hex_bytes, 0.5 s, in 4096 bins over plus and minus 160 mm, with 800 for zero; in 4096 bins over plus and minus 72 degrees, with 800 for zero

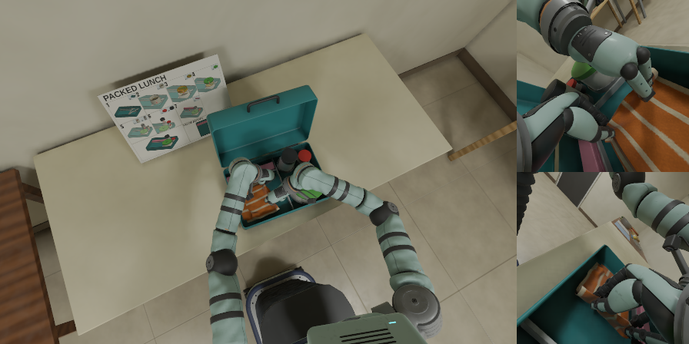R 102 1006 219, -7 100 -3, -93 -8 -36, 0, tips 12 30 106, 18 42 106, 4 41 106. L 71 1006 296, -7 100 -3, -93 -8 -36, 0, tips 12 -30 106, 17 -42 105, 4 -41 106. Base. Camera 1823, 5 95 32, 100 -5 0

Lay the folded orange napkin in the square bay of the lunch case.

80776387A7F8801801FFF8008008008037FB7F380080080080175E8747EE800802FFF800800800800800800800800800800800800
